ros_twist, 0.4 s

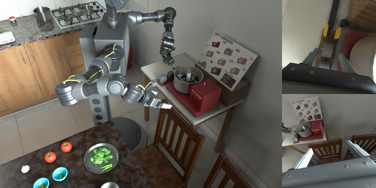R 355 -531 501, 68 44 -59, 58 -81 5, 110. L 472 260 145, 34 22 -92, 54 -84 0, 68. Base. Camera 296 -1383 1314, -4 74 -67, 100 4 -1

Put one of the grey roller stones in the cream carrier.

right_twist: {linear: {x: 0.000, y: 0.000, z: 0.000}, angular: {x: 0.00, y: 0.00, z: 0.00}}
right_gripper: {position: 0.110}
left_twist: {linear: {x: 0.000, y: 0.000, z: -0.042}, angular: {x: -0.01, y: -0.02, z: 0.09}}
left_gripper: {position: 0.068}
cmd_vel: {linear: {x: 0.000, y: 0.000}, angular: {z: 0.000}}
